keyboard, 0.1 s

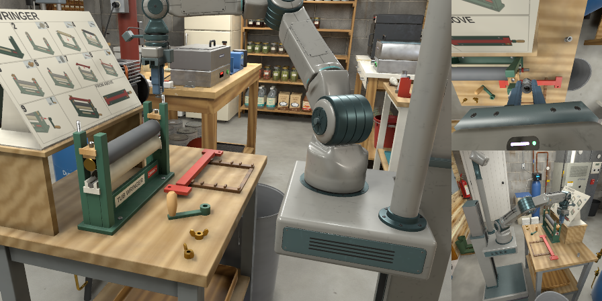R -191 203 1080, 0 100 0, 18 0 98, 20. Base. Camera 461, 1 34 94, 100 -2 0

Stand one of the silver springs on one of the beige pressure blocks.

> a1 f2 s8 e1 x4
